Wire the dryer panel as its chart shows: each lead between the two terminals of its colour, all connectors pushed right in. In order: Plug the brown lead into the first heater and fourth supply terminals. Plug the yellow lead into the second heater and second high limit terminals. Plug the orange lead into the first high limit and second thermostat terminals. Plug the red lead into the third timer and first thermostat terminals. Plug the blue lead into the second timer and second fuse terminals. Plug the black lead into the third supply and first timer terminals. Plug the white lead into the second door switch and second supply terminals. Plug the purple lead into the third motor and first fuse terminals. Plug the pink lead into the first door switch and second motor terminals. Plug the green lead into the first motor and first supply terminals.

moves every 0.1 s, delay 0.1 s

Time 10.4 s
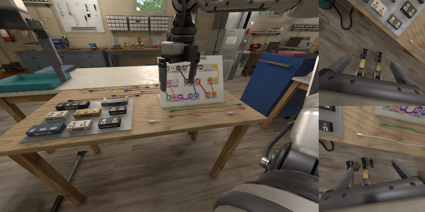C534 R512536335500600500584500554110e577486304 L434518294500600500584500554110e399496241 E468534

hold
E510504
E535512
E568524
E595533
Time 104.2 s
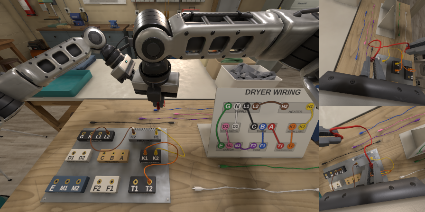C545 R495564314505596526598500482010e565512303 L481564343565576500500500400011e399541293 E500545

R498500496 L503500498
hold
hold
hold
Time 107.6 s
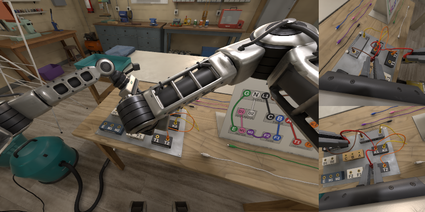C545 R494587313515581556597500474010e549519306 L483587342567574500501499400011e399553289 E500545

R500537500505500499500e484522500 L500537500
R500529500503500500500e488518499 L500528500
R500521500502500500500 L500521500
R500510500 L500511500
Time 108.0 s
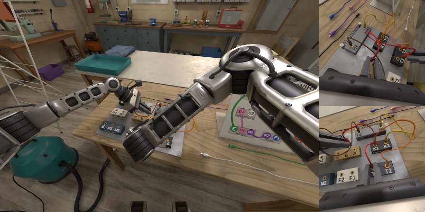C545 R494603313517575564597500474010e542528306 L483603342567574500500499400011e400559287 E500545

R500503500
hold
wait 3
L500499500
hold
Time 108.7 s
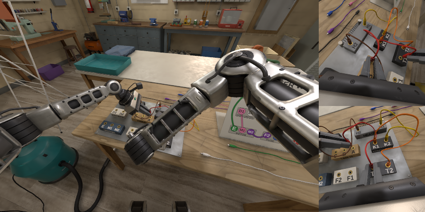C545 R494606313517575564597500474010e541529306 L483606342567574500501499400011e401560287 E500545

hold
hold
R500504500 L500504501
R500508500 L500508501
R500510500 L500510500
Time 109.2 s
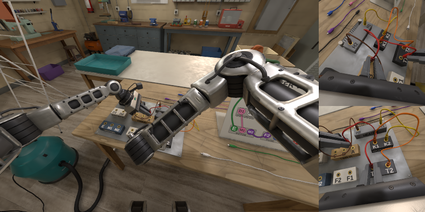C545 R494607313517575564597500474010e541530306 L483606343567574500501499400011e401560287 E500545

R500509500 L499510500
R500510499 L500510500
R500512500500499500500 L500510500
R500513500 L500512500
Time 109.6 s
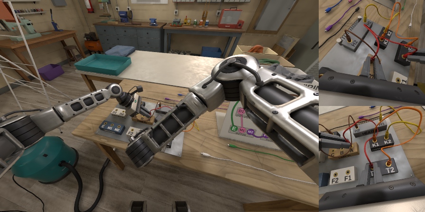C545 R494610314517574565597500474010e540532306 L483610343567574500501500400011e402562287 E500545

R500513500 L500513500500500501500
R500513500 L500512500
hold
hold
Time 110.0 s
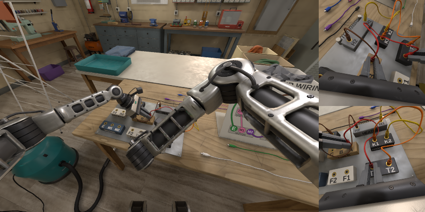C545 R494611314518572567597500474011e539534306 L483612343568574501501501400011e402563287 E500545

hold
R500506500 L500505500
R500502500496500501516 L500501500499500501515
R500501500 L500500500
L500500500500500501500
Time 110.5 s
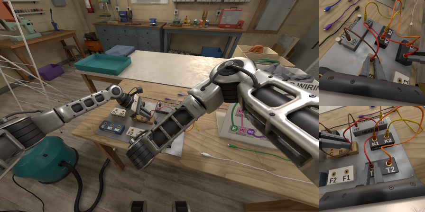C545 R494611313517574565597500474026e539534305 L483611342568574500501500400025e402563286 E500545

R500499500500500500500
R500496499 L500496500
R499480497499500500500e502485501 L497480500e495488502
R499461495e506473501 L493461501e490479503
